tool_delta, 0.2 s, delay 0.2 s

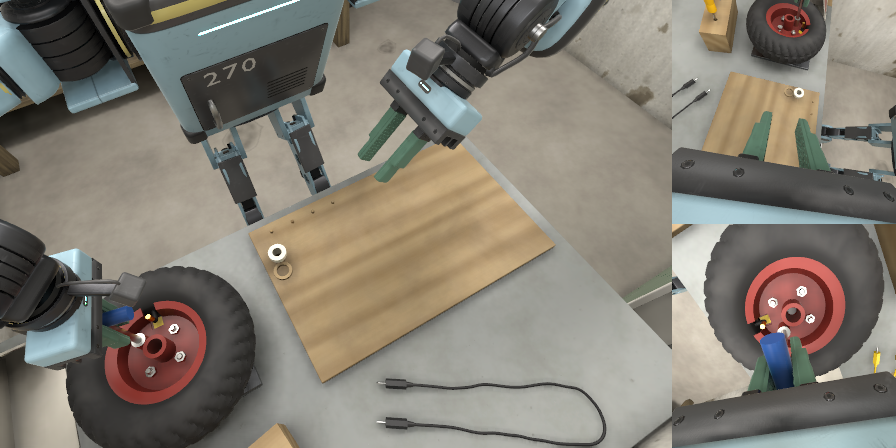R -296 482 120, 1 100 0, 30 -1 -95, 17. L 39 387 305, -59 74 -33, -49 0 87, 30. Base. Camera 620, -3 87 49, 100 3 0

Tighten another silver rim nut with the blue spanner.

R499500500500499608483 L500500500 B500500500
